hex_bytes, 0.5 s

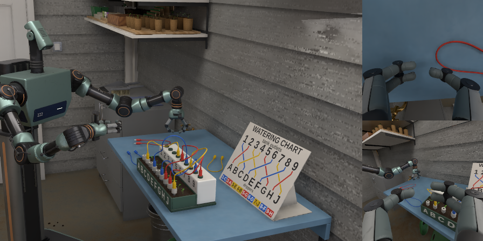R -272 555 1829, 53 0 85, 85 0 -53, 28, tips 0 -23 130, 12 22 130, -12 22 130. L -9 788 2429, 0 100 0, -98 0 -22, 23, tips 0 20 129, 12 -20 131, -12 -20 130. Base. Camera 842, 1 28 96, 100 -2 0

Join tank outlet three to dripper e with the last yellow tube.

7FD8017E9800800800C6080080080080080080080080080080E80D7F58057FB800D1B800800800800800800800800800855A616ED
